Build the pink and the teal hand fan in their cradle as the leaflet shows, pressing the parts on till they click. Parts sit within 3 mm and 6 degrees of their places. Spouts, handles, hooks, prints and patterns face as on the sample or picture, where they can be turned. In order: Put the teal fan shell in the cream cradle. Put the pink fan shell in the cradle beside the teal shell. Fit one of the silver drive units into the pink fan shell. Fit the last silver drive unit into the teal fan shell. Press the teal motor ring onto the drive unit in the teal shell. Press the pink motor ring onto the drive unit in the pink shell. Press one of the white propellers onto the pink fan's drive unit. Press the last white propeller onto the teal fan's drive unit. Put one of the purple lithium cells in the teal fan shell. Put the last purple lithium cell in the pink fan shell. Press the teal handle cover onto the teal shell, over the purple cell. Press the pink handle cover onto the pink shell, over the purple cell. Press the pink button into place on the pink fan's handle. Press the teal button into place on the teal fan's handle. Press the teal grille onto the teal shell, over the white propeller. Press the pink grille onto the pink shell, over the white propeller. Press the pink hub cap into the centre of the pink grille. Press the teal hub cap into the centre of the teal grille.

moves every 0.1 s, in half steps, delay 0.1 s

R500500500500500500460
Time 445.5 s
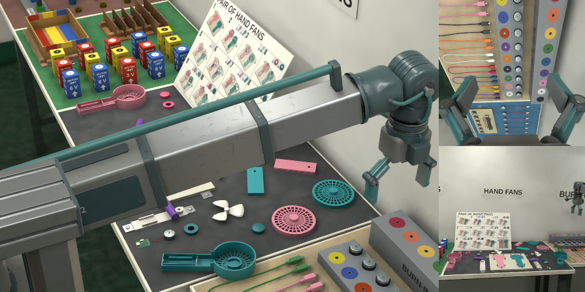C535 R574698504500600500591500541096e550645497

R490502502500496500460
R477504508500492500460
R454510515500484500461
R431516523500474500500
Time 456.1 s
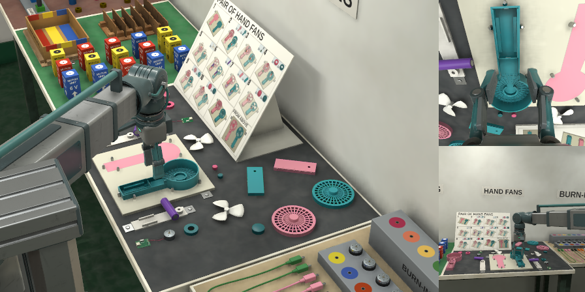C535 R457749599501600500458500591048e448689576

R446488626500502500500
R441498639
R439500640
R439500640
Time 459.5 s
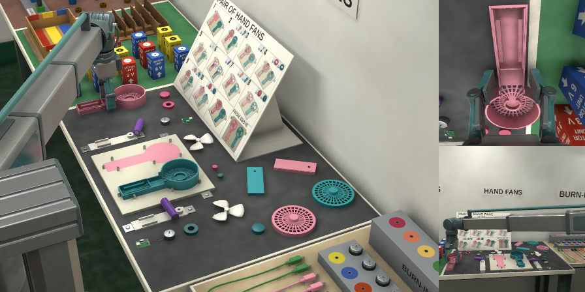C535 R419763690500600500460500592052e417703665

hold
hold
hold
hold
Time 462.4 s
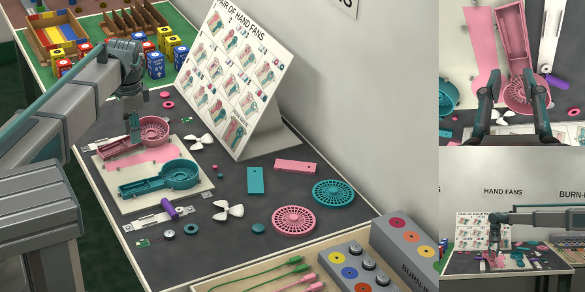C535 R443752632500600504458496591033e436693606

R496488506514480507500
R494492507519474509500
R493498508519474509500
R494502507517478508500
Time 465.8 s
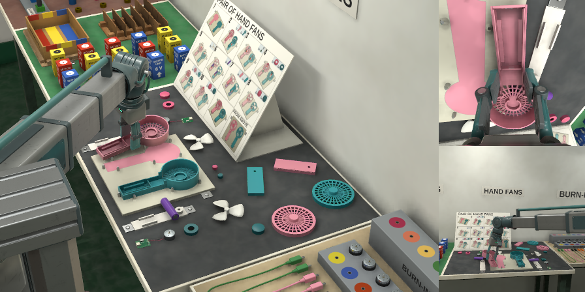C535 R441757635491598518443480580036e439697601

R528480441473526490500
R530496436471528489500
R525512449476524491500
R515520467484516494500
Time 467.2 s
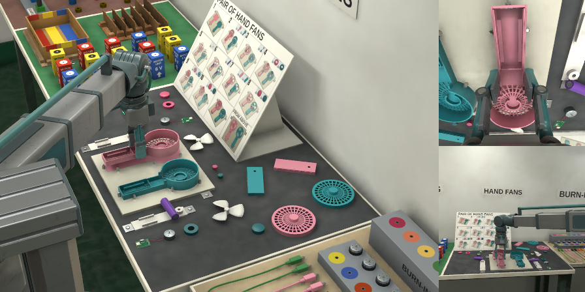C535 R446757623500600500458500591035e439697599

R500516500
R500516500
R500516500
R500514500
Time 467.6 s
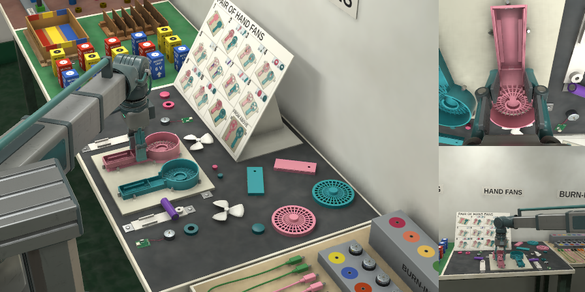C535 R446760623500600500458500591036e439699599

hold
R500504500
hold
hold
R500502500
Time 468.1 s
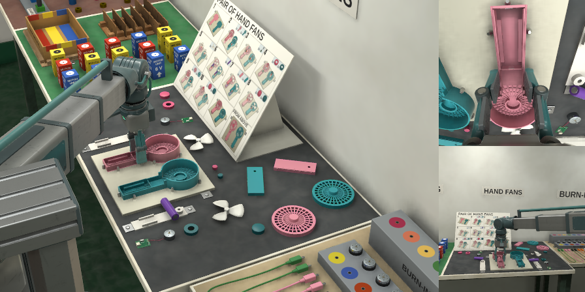C535 R446761623500600500458500591036e439700599

R500500500501500502510
hold
hold
hold
hold
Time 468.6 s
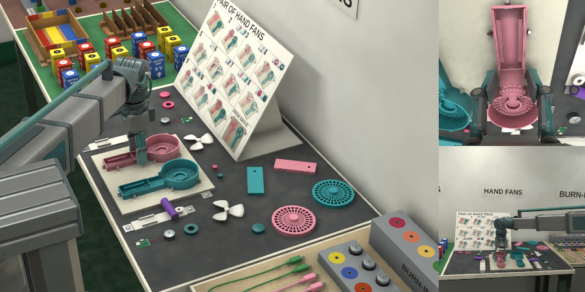C535 R446761623500600500458500591046e439700599

hold
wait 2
R500484500
R500466500
R503442505
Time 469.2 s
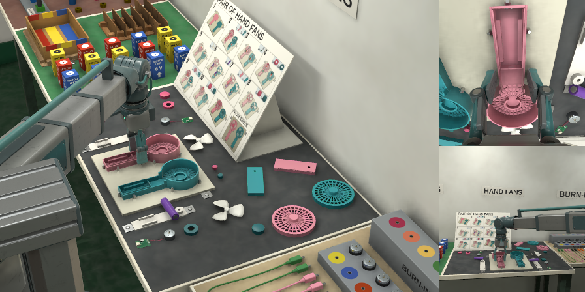C535 R446759623500600500458500591046e440698599

R507428519500502500489
R519440555500508500500
R530464594500512500500
R539486623498514501500
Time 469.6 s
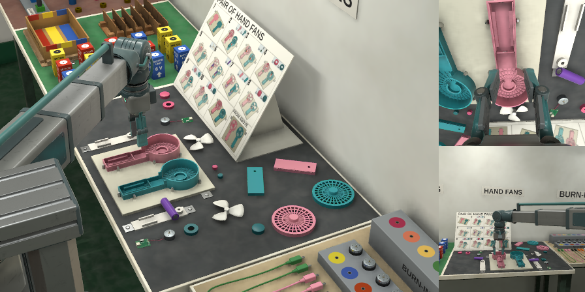C535 R449749630500600501462499592035e442690606

R544498634498516501500
R545500636500516500500
R542504630500516500500
R537518615502514499500
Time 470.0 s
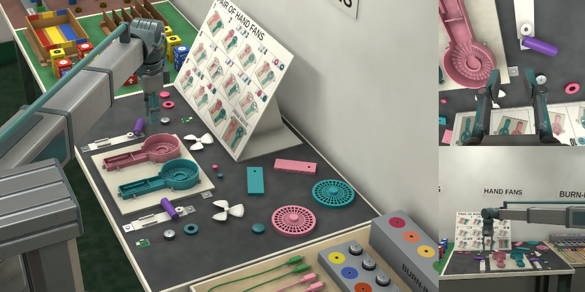C535 R456748653499600500470500595035e449690629

R531532591500512500500
R520540559
R511538533
R504526514502502499500
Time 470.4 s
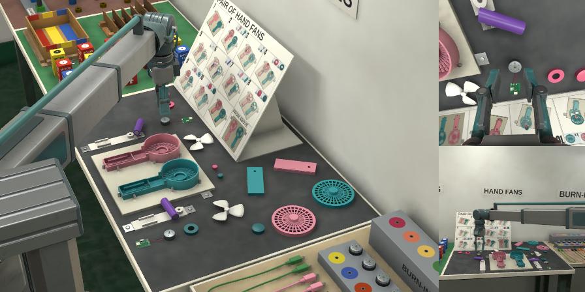C535 R460754665499600499475500597035e453695642

hold
R500504500
hold
hold
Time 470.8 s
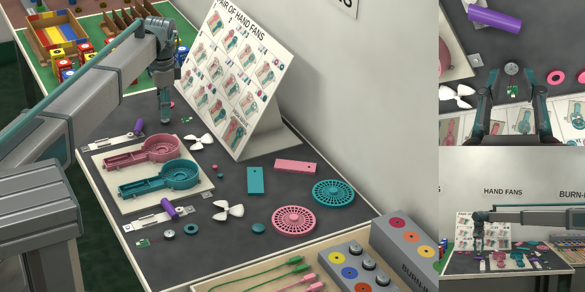C535 R460756666500600500476500597035e453696642

R500508500
R502516499
R502524499
R502526499
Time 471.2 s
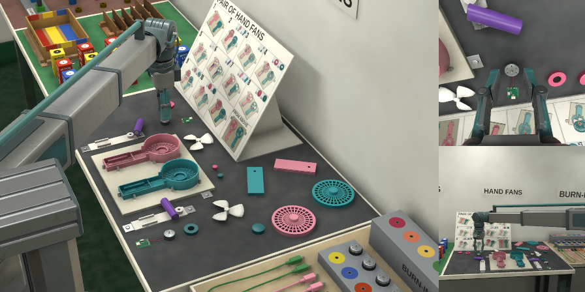C535 R460758666500600500476500597035e454698642

R500524500
R500518500
R500512500
hold
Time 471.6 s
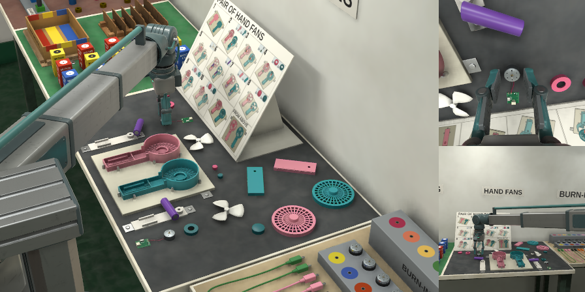C535 R461761666500600500476500597035e454701642

hold
R500502500500502500481
hold
hold
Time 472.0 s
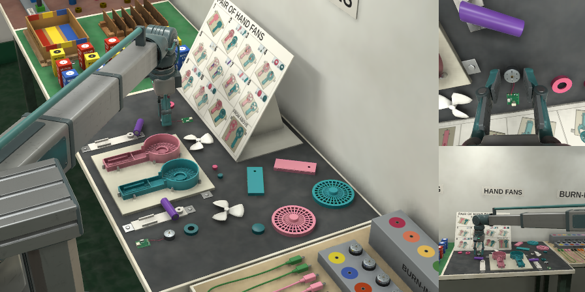C535 R461762666500600500476500597031e454702642

hold
hold
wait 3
R500482500500502500500
R500466496500510500500
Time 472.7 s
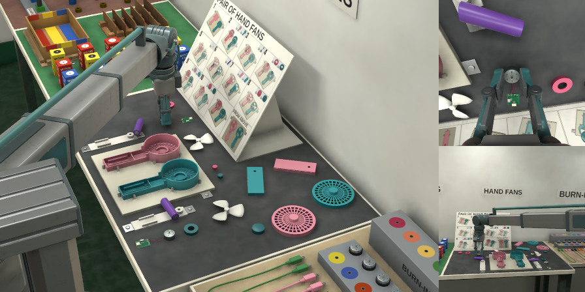C535 R461762666500600500477500597023e454701642

R500452487500532500500
R500452476500556500500
R499456465500578500500
R499464459498592501500
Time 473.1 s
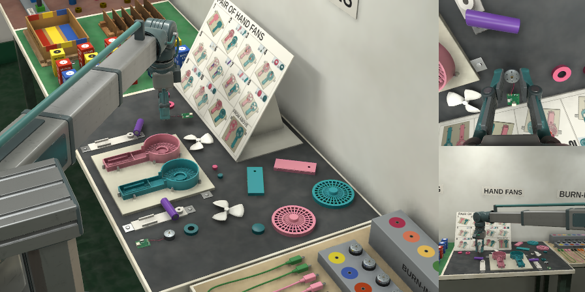C535 R461754663500600500497500600023e453694638

R500474456498600501500
R501482458500602500500
R501486458500602500500
R500490456500602500500
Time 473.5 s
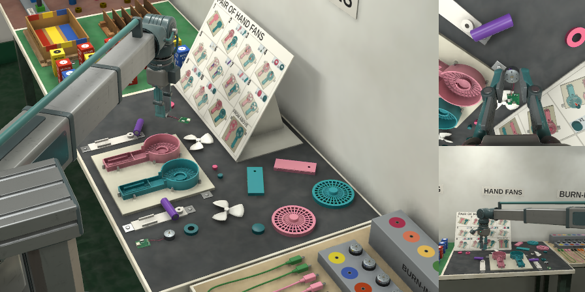C535 R461750656500600500552500585023e453691631

R500494456498602501500
R500498456498604501500
R500500456500604500500
R500500456499602498500
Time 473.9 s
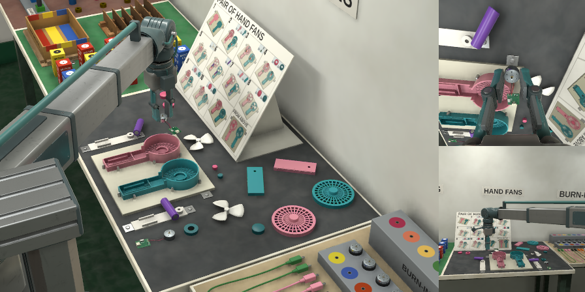C535 R460749649499600500591500541023e453690624

R502500455499602498500
R502500457500602500500
R502500455500604500500
R500502456500604500500
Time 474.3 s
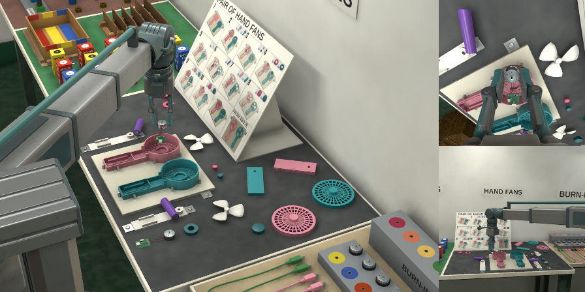C535 R461749641500600500598500482023e453690616

R500506456500602500500
R499510459500600500500
R500516461500594500500
R499522465500584500500
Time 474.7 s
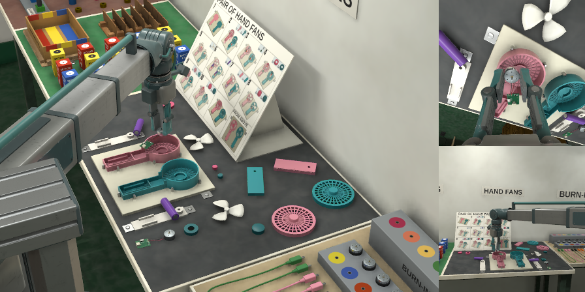C535 R461750634500600500572500430023e452691609

R499530474500560500500
R500534485500538500500
R501524493
R501514497500508500500
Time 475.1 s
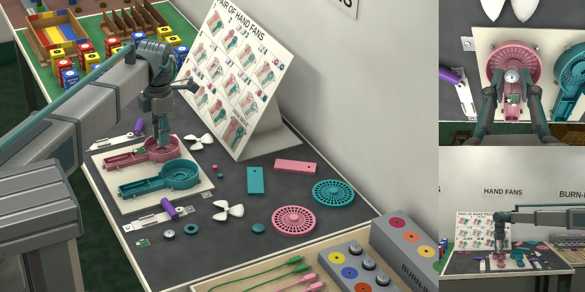C535 R461755630500600500544500410023e452695606

hold
hold
hold
R500504500
R500506500500502500500
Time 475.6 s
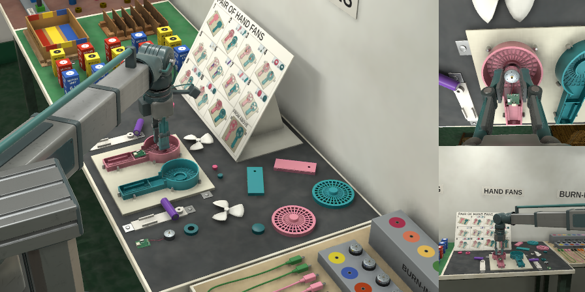C535 R461756629500600500542500409023e452696606

R500510500
R500512500
R500512500
R500512500
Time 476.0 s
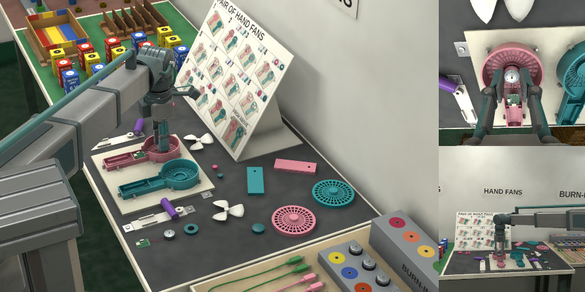C535 R461758629500600500541500409023e452698606

R500510500
R500508500
hold
hold
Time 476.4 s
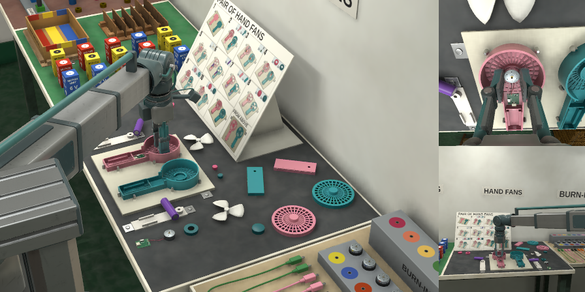C535 R461759629500600500541500409023e452699606

hold
R500500500500500500510
R500500500500500500509
hold
hold
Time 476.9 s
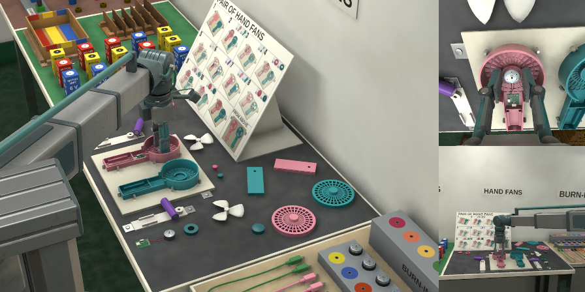C535 R461759629500600500541500409033e452699606

hold
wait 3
R500484500
R501466497
R503448479
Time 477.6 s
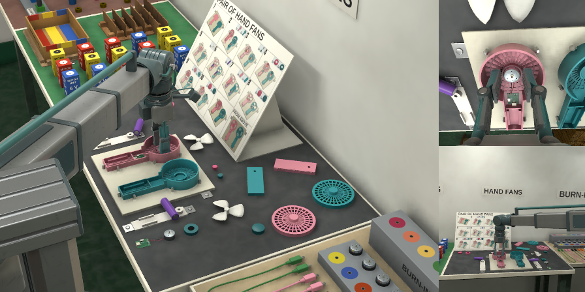C535 R461757629500600500541500409032e452697606

R504444452500502500503
R509458414
R512476382500504500500
R515492361500504500500
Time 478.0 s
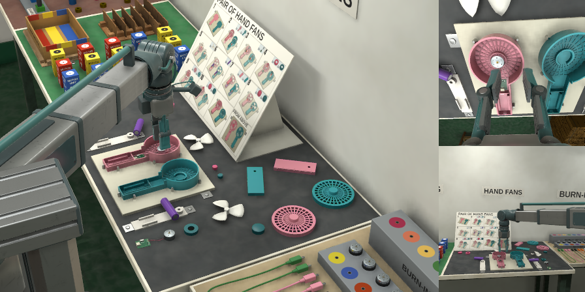C535 R462750617500600500540500408035e453690594

R515500355500506500500
R516500352
R517500354498504501500
R517500354498504501500
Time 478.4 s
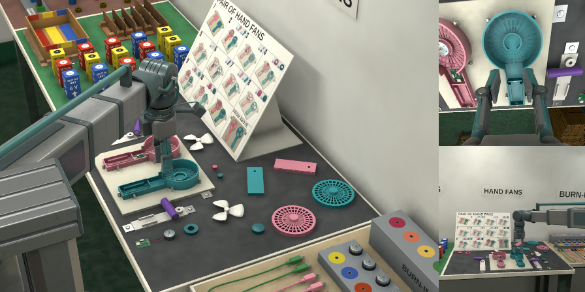C535 R465749593500600501538500407035e454690570

R517500354498506501500
R515500355
R514502357500504500500
R513512371500504500500
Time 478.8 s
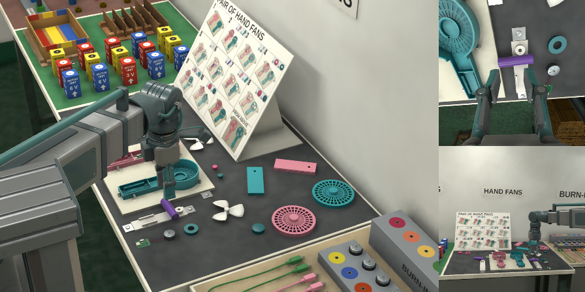C535 R467749568500600500535501406035e455689547

R512524391
R509532428
R506534460499502498500
R501526484
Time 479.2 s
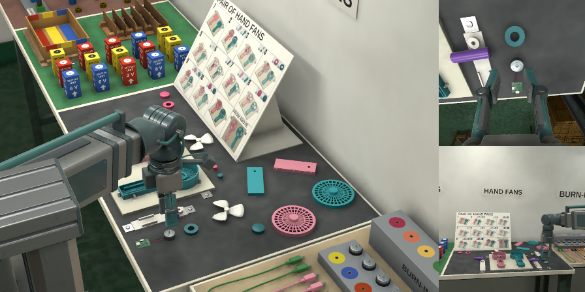C535 R469754553500600501534501406035e455693533

hold
R499504498
hold
hold
R499508498
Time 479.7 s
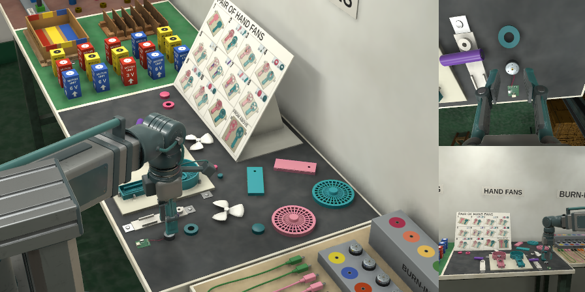C535 R469756552500600500533500406035e454694532

R499518498
R499524498
R500526500
R500522500
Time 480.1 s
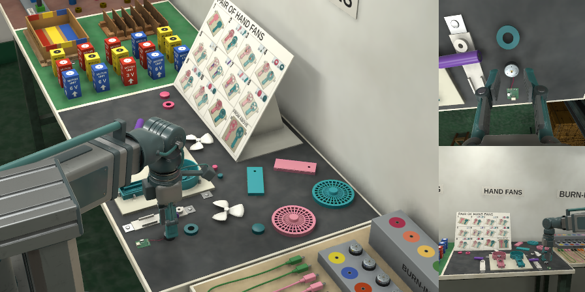C535 R469759552500600500533500406035e454697532

R500518500
hold
R500506500
hold
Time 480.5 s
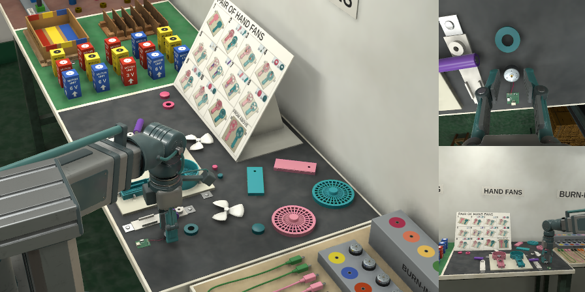C535 R469761552500600500533500406035e454699532

R500502500498500501480
hold
hold
R500500500500500500500
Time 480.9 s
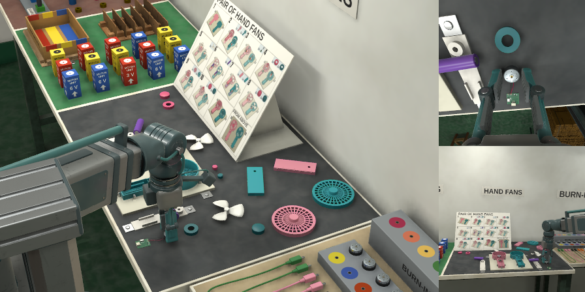C535 R469762552500600500533500406024e455699533

hold
hold
R500500500500500500491
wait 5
R501484502
R501468506
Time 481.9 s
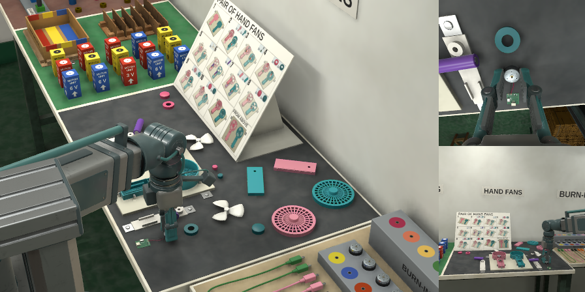C535 R469761552500600500533500406023e455699533

R502448523500498500500
R502438547
R505442583500496500500
R508458613500494500500
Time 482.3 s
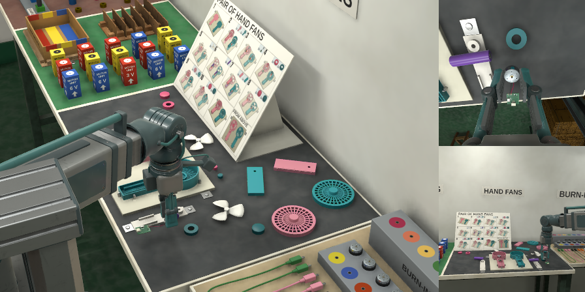C535 R469752559500600500534500406023e455691539

R511478634500492500500
R512490642500492500500
R512498642502492499500
R511502640503492501500
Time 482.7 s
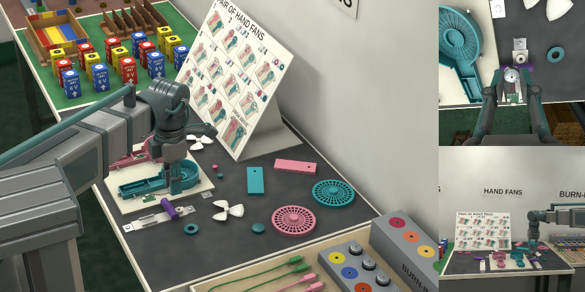C535 R471749582500600499539499408023e459689561

R508514624
R507528602501494502500
R504536566500496500500
R502536534
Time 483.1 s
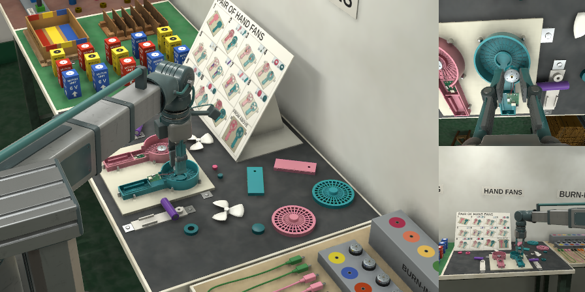C535 R473753600500600500542500409023e461693579

R501526513
R501514502
hold
hold
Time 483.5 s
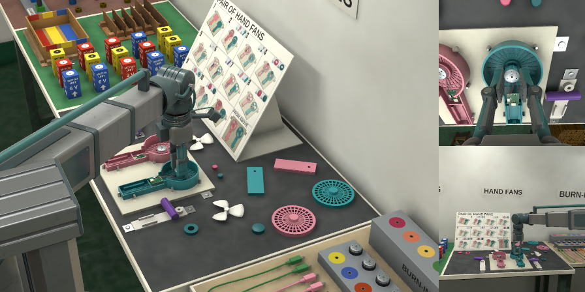C535 R473756602500600500542500409023e462695580

hold
R500504500
R502508499
R502510499
R502512499
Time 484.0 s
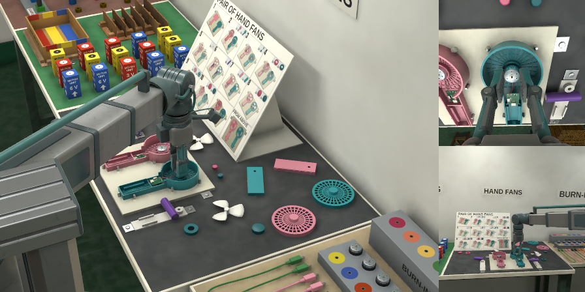C535 R473757602500600500542500409023e462696580

R500512500
R500512500
R500510500
R500508500
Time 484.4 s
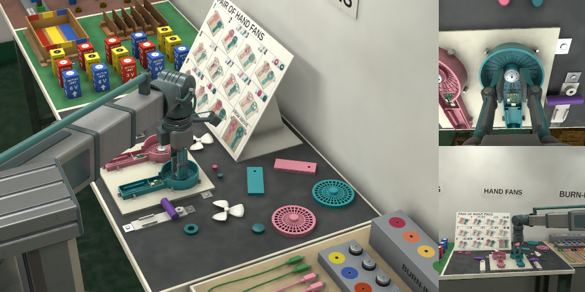C535 R473759602500600500542500409023e462698580

R500506500
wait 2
R500502500
R500500500500498500510
R500500500500498500509
hold
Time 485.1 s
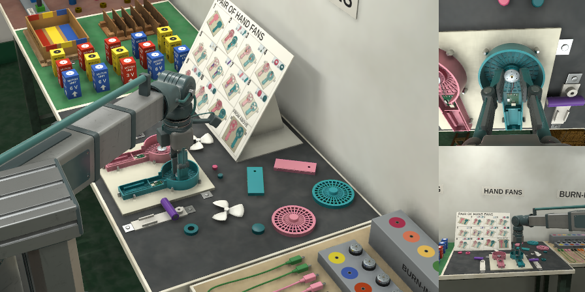C535 R473759602500600500543500410023e462698580

hold
hold
hold
R500484500
R499464498
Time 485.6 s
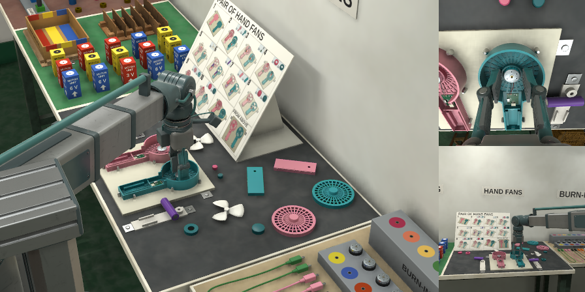C535 R473759602500600500543500410032e462698580

R501438493
R503426479500502500510
R510440440
R517466398
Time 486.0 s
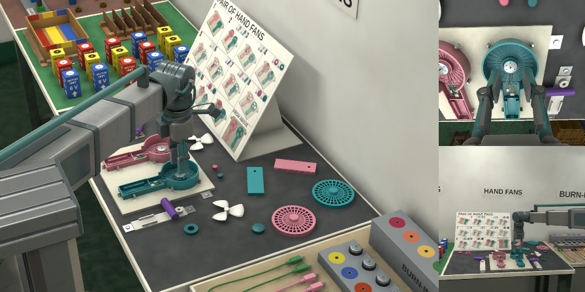C535 R473749600500600500543500410032e462689576

R523488368
R525498357500502500500
R525508357
R523520362
